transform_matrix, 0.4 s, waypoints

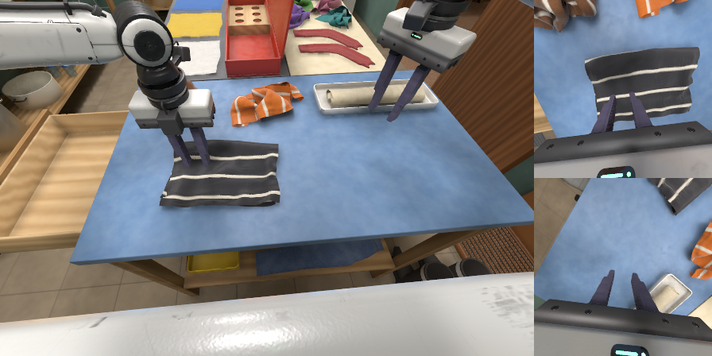R 514 -298 936, 0 0 -100, 86 51 0, 40. L 468 126 860, 0 0 -100, -6 -100 0, 31. Base. Head -5 56. Camera 141 -6 1252, 56 -5 -83, -9 -100 0
right matrix: -0.505 0.863 -0.001 0.514 0.863 0.505 0.001 -0.298 0.001 0.000 -1.000 0.936; gripper: 0.040
left matrix: 0.998 -0.059 0.001 0.468 -0.059 -0.998 -0.004 0.126 0.002 0.004 -1.000 0.860; gripper: 0.031
base: 0.000 0.000 0.000
head: -0.087 0.977

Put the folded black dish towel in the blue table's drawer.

right matrix: -0.505 0.863 -0.001 0.514 0.863 0.505 0.000 -0.298 0.001 0.000 -1.000 0.937
left matrix: 0.999 -0.054 0.002 0.471 -0.054 -0.999 -0.001 0.151 0.002 0.001 -1.000 0.846
